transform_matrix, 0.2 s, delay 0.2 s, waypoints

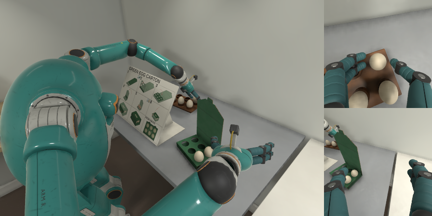R 506 -362 254, 71 60 -37, 68 -72 15, 126, tips 0 -75 145, 12 74 147, -12 74 146. L 653 249 53, 54 9 -84, 16 -99 -1, 52, tips 0 35 145, 12 -34 147, -12 -34 146. Base. Camera 204 -693 644, 20 82 -54, 96 -27 -6
right matrix: 0.174 0.683 0.710 0.506 0.355 -0.716 0.602 -0.362 0.919 0.147 -0.367 0.254; gripper: 0.126; thumb: 0.000 -0.075 0.145; index: 0.012 0.074 0.147; middle: -0.012 0.074 0.146
left matrix: 0.825 0.162 0.541 0.653 0.131 -0.987 0.094 0.249 0.549 -0.007 -0.836 0.053; gripper: 0.052; thumb: 0.000 0.035 0.145; index: 0.012 -0.034 0.147; middle: -0.012 -0.034 0.146
base: 0.000 0.000 0.000

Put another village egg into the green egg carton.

right matrix: 0.179 0.678 0.713 0.506 0.353 -0.720 0.597 -0.361 0.918 0.145 -0.369 0.253; thumb: 0.000 -0.076 0.145; middle: -0.012 0.074 0.147
left matrix: 0.825 0.162 0.541 0.653 0.132 -0.987 0.095 0.249 0.549 -0.007 -0.836 0.053; gripper: 0.042; thumb: 0.000 0.030 0.145; index: 0.012 -0.030 0.147; middle: -0.012 -0.030 0.146
